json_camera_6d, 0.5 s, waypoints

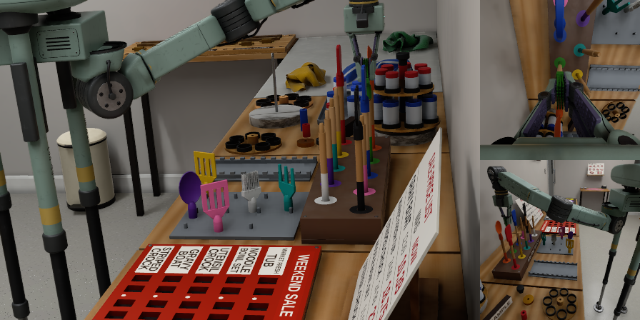R 280 -195 1774, 8 95 31, -98 2 22, 11. Base. Camera 655, -8 -95 -31
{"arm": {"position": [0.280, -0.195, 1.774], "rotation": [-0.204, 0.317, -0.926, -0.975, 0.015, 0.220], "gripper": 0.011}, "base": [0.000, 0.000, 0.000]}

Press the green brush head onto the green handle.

{"arm": {"position": [0.282, -0.179, 1.779], "rotation": [-0.203, 0.325, -0.924, -0.976, 0.011, 0.218], "gripper": 0.000}, "base": [0.000, 0.000, 0.000]}
